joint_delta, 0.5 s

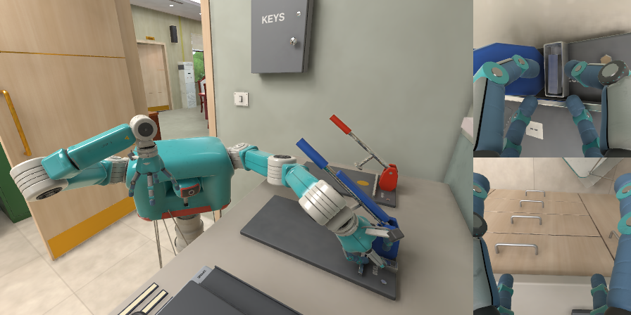R joints 109 43 -47 118 122 -108 18, 296 -89 99, 0 0 -100, 0 100 0, 126, tips 0 -73 123, 72 0 123, 0 72 123, -72 0 123. L joints 102 36 -68 29 -137 104 -10, 674 430 57, 9 70 -71, 97 -21 -9, 41, tips 0 24 123, 24 0 123, 0 -30 124, -29 0 124. Torso joints 263. Camera 986 27 458, -91 22 -36, 24 97 -2

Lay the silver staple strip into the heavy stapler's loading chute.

L558479448585578596578494t500501500i500500500m500506499r505500498
